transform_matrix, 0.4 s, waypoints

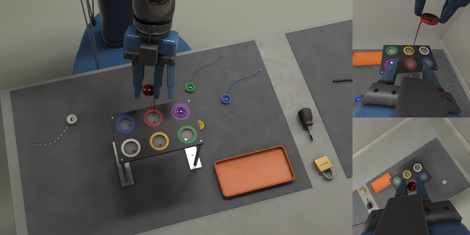R 649 -95 347, 45 -23 -87, -45 -89 0, 27. L 608 -71 235, 82 -26 -52, -30 -95 0, 64. Camera 1042 -199 1128, -37 16 -91, 33 94 3
right matrix: 0.772 -0.452 0.447 0.649 -0.390 -0.892 -0.228 -0.095 0.502 0.002 -0.865 0.347; gripper: 0.027
left matrix: 0.491 -0.304 0.817 0.608 -0.158 -0.953 -0.259 -0.071 0.857 -0.002 -0.516 0.235; gripper: 0.064

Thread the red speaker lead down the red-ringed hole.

right gripper: 0.000
left matrix: 0.454 -0.304 0.838 0.619 -0.143 -0.953 -0.268 -0.077 0.880 0.002 -0.476 0.224; gripper: 0.030
